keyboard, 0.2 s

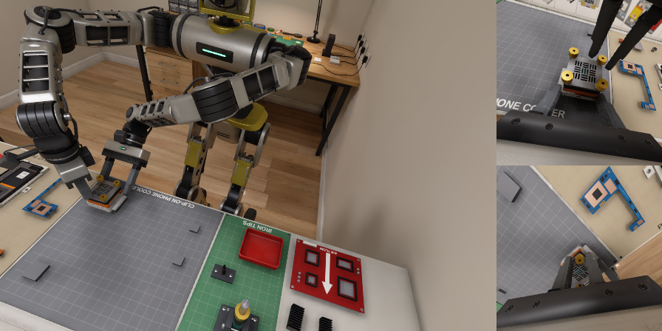R -345 504 369, 0 100 0, -68 0 73, 25. L -306 548 422, -21 62 -76, -96 0 27, 66. Base. Camera 571, 9 70 71, 99 -13 0

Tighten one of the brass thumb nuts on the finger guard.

R> q24 L> x16
